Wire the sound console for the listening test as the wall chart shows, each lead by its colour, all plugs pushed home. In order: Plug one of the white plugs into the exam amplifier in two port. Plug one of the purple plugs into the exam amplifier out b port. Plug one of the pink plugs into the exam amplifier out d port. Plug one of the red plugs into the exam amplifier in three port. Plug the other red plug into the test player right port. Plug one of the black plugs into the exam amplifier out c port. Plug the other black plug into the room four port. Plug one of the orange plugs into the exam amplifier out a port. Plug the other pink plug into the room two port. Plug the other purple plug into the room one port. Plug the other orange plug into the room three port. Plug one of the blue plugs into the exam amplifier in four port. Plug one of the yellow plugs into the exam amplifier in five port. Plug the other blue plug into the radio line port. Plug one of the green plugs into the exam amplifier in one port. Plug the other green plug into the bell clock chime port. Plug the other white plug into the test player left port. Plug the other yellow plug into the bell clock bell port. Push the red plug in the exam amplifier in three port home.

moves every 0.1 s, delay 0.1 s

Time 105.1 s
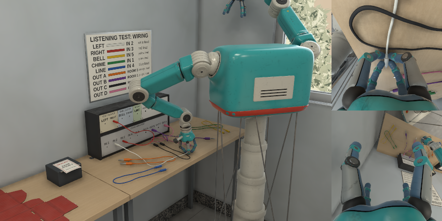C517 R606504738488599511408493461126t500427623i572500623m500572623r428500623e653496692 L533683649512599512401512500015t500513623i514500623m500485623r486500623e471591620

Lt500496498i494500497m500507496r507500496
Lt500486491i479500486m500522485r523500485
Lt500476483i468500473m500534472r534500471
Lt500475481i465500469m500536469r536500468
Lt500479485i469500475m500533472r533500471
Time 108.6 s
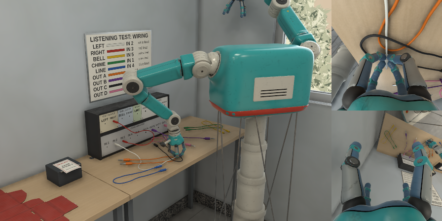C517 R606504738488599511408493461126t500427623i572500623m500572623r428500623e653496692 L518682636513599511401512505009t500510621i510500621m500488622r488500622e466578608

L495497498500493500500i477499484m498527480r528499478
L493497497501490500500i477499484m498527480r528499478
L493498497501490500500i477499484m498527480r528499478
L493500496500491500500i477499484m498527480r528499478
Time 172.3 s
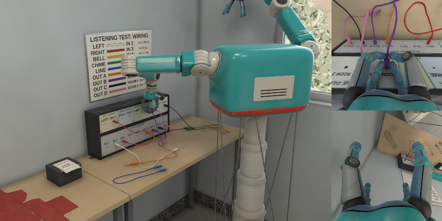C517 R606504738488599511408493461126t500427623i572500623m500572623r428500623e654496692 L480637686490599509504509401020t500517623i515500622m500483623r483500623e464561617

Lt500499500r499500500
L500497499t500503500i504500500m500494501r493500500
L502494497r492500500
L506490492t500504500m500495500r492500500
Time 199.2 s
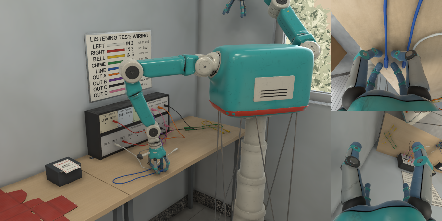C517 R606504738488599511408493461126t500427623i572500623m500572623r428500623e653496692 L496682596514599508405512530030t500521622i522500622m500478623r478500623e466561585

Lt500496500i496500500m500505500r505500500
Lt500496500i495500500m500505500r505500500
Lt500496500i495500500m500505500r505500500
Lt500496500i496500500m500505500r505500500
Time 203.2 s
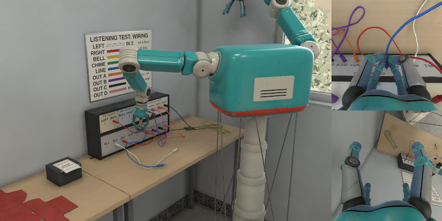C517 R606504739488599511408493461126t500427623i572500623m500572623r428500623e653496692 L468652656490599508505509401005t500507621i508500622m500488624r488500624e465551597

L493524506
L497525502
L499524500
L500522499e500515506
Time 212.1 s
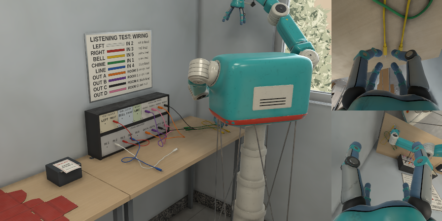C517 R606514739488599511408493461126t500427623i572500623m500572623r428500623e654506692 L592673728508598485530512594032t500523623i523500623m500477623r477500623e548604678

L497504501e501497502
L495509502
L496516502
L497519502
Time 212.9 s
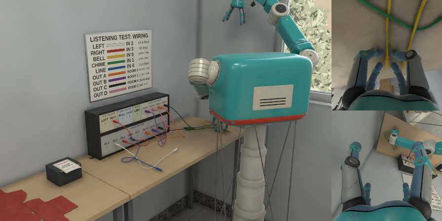C517 R606514739488599511408493461126t500427623i572500623m500572623r428500623e653506692 L590683729508598485530512595032t500523623i523500623m500477623r477500623e555604678

hold
hold
hold
L500500498t500497500i496500500m500505500r505500500
L501501497t500496500
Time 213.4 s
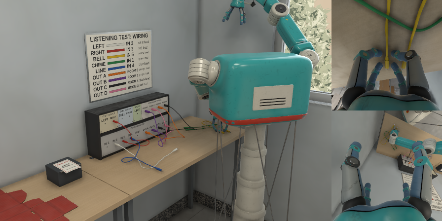C517 R606514739488599511408493461126t500427623i572500623m500572623r428500623e653506692 L590683730508599485530512595031t500522623i522500623m500477623r477500623e556603677

Lt500496500i496500500m500505500r505500500
Lt500496501i496500501m500506500r506500500
Lt500496501i496500501m500506500r506500500
Lt500496501i496500501m500506500r506500500
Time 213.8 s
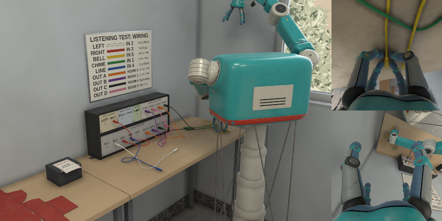C517 R606514739488599511408493461126t500427623i572500623m500572623r428500623e653506692 L590683730508599485530512595023t500518623i518500623m500482623r482500623e556604677

Lt500495500i495500500m500506500r506500500
Lt500495500i494500500r506500500
Lt500494500i494500500m500501499r501500499
Lt500499500i494500500
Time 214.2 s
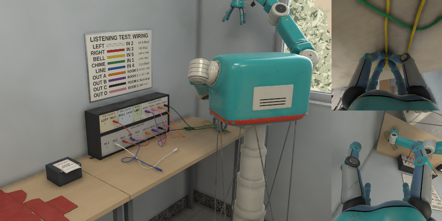C517 R606514739488599511408493461126t500427623i572500623m500572623r428500623e653506692 L590683729508599485530512595011t500512623i513500623m500487624r487500624e556604677

Lt500493496i490500495m500513494r512500494
Lr514500494
Lr513500495
Lt500493496i490500494m500513494r514500494
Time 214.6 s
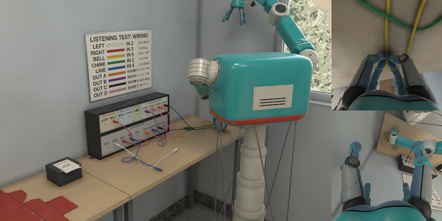C517 R606514739488599511408493461126t500427623i572500623m500572623r428500623e653506692 L590683729508599485530512595009t500510623i510500624m500488624r488500624e556604677

L500498498t500492496i489500494m500515493r515500493
L500493498t500491496i488500493m500516492r516500492
L499482499t500491495i487500492m500517490r518500490
L500472500t500492495i487500492m500518489r519500489
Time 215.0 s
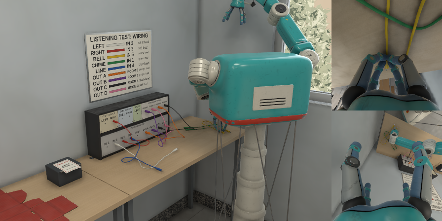C517 R606515739488599511408493461126t500427623i572500623m500572623r428500623e653506692 L590682729508599485530512595006t500507622i508500622m500488624r488500624e554604678

L500472500t500491494i485500491m500520488r520500488e482491507
L500479500t500490494i484500490m500521487r521500487
L499488499i483500489m500522486r523500486
L500495499t500489493i482500488m500523485r524500485
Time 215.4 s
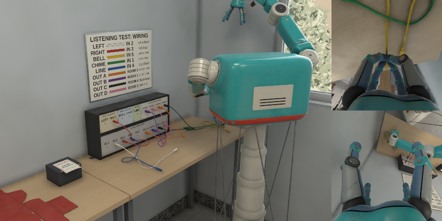C517 R606514739488599511408493461126t500427623i572500623m500572623r428500623e653506692 L590672730507599485530512595005t500507622i508500622m500488624r488500624e547601680

Lt500488492i481500487m500524484r525500484
Lt500487492i480500486m500526483r526500483
Lt500486491i479500485m500527482r527500482
Li478500484m500528481r528500481
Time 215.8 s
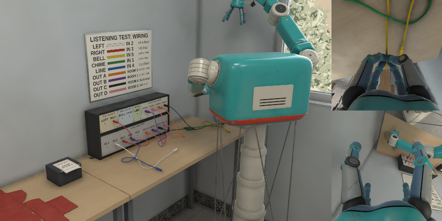C517 R606515739488599511408493461126t500427623i572500623m500572623r428500623e653506692 L590671729507599485530512595005t500507622i508500622m500488624r488500624e546601680

Lt500485490i477500483m500529480r529500480
L501498499t500484489i476500482m500530478r530500478
Lt500483489i475500481m500531477r531500477
Lt500483488i474500480m500532476r532500476
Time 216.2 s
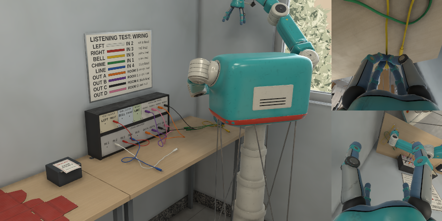C517 R606515739488599511408493461126t500427623i572500623m500572623r428500623e653506692 L590671729507599485530512595005t500507622i508500622m500488624r488500624e546601680

hold
hold
L495497494500494500500
L489495487500487500500
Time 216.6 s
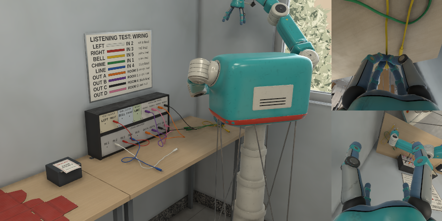C517 R606515739488599511408493461126t500427623i572500623m500572623r428500623e653506692 L590671729507599485530512595005t500506622i508500622m500489624r488500624e546601680

L480493479500477499500
L473492472500469499500
L468490466499463500500t500481486i472500477m500534473r534500473
L466488463499460500500t500479484i469500473m500536469r537500469
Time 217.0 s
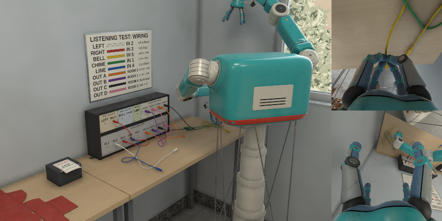C517 R606515739488599511408493461126t500427623i572500623m500572623r428500623e653506692 L582669721512599489499512599005t500506622i508500622m500489624r488500624e527607675

L465488461499458500500t500477481i467500469m500539464r539500464
L465488461499457500500t500476481i466500468m500539463r540500463
L463488461499458500500t500476480i466500467m500540462r540500462
L462489460499458500500
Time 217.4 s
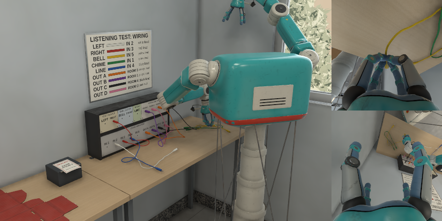C517 R606515739488599511408493461126t500427623i572500623m500572623r428500623e653506692 L566664705516599498441511580004t500506621i507500622m500489624r488500624e504614660

L460490459499458500500
L457490459499458500500e468506444
L455491459499458500500
L455492459499458500500
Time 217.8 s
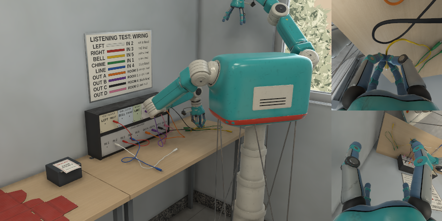C517 R606515739488599511408493461126t500427623i572500623m500572623r428500623e654506692 L549660688514599508405511529004t500506621i507500622m500489624r488500624e488617637

L455491459499459500500
L454491458499459500500
L454492459499458500500e485481436
L455492460498459500500t500477481i467500469m500539464r539500464e490477438
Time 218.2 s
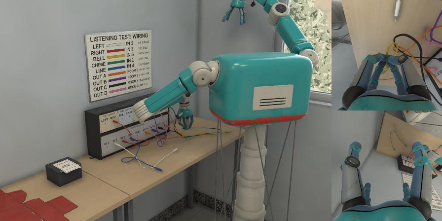C517 R606514739488599511408493461126t500427623i572500623m500572623r428500623e654506692 L529656670507599514406511468004t500506621i507500622m500489624r488500624e477613610

L467494469499470500500t500477482m500539465
L482496483500484500500t500481486i471500476m500535472r535500472
L490497491499491500500t500483488i474500479m500532475r532500475e505504484
L491498493499492500500i474500480m500532476e515520483
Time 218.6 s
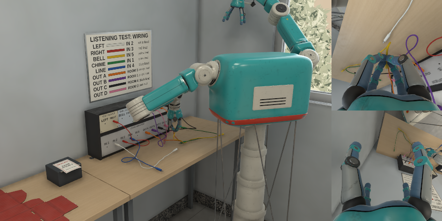C517 R606514738488599511408493461126t500427623i572500623m500572623r428500623e654506692 L515654657501599515429511431004t500506621i507500622m500489624r488500624e474604589

L492498495501493501500e535544480
L491498492500493501500e554560480
L490499489499491500500t500481485i471500475m500535471r535500471
L490499490499491500500t500478483i468500472m500537467r538500467e503497487
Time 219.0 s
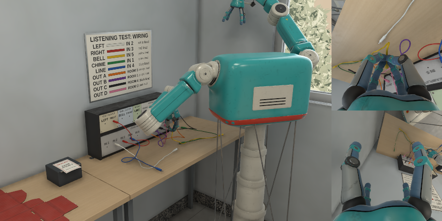C517 R606514738488599511408493461126t500427623i572500623m500572623r428500623e653506692 L511653654499599515437511423004t500506621i507500622m500489624r488500624e488621581

L489498492499492500500t500482487i473500478m500533474r534500474e483476489
L489498491499492500500t500483488i474500480m500532476r532500476e478468489
L484497485500489501500e473452484
L478496480500485500500e482454475
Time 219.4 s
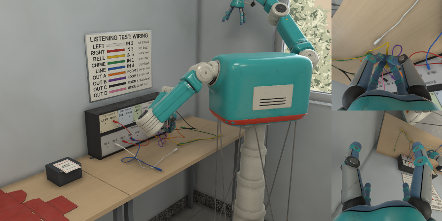C517 R606514739488599511408493461126t500427623i572500623m500572623r428500623e654506692 L506653650497599514448510415004t500506621i507500622m500489624r488500624e485614576

L474496478500483500500e499471471
L469497476500482500500e510483468
L460498471500481500500e517486463
L457500470500480500500e519489467
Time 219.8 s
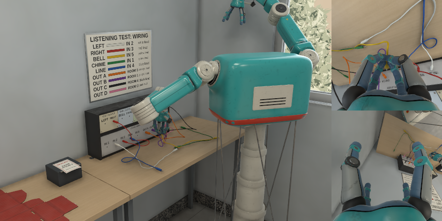C517 R606514738488599511408493461126t500427623i572500623m500572623r428500623e654506692 L495652641493599513470510405004t500506621i507500622m500489624r488500624e482599564

L470505479499482500500e514499482
L487511499499485500500r533500475
L501516529499490500500
L507518551499494500500
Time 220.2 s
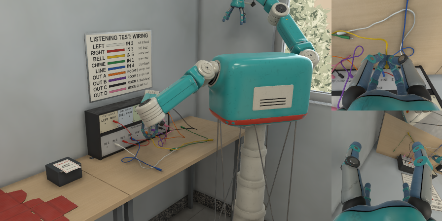C517 R606514738488599512408493461126t500427623i572500623m500572623r428500623e654506692 L482654633491599510496510401004t500506621i507500622m500489624r488500624e488599556

L505517559499496500500t500482487i473500478m500533474r534500474
L498514556500496500500t500479484i470500473m500536469r537500469
L488509546t500477482i467500470m500539465r539500465
L481507534t500476480i466500467m500540462r540500462
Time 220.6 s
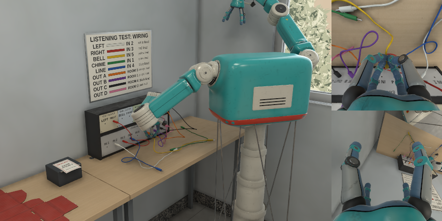C517 R606515739488599511408493461126t500427623i572500623m500572623r428500623e654506692 L483662656490599508505509400004t500506621i507500622m500489624r488500624e481611580

L482510522t500477481i467500469m500539464r539500464
L488512513t500482487i473500478m500533474r533500474
L494510505500500500500t500483488i474500480m500532476r532500476
L499506501
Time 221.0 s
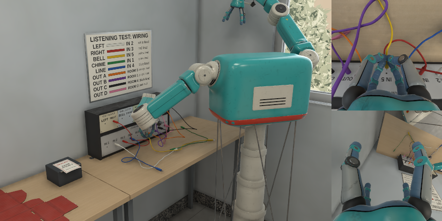C517 R606514739488599511408493461126t500427623i572500623m500572623r428500623e654506692 L475667667490599508505509401004t500506621i507500622m500489624r488500624e479614591

L500502500
L500500499
hold
hold
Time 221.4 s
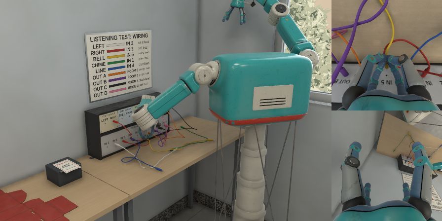C517 R606514739488599511408493461126t500427623i572500623m500572623r428500623e654506692 L475669668490599508505509401004t500506621i507500622m500489624r488500624e480615592

L498498501501500500500
L496497504
L493497507501499501500
L492497508501499501500
